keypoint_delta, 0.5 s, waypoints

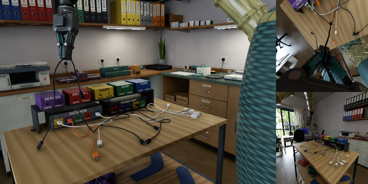R -273 35 795, -4 97 -25, 98 0 -18, 3. Base. Camera 398, -1 23 97, 100 2 0

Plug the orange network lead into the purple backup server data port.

R475529406528500492519500507
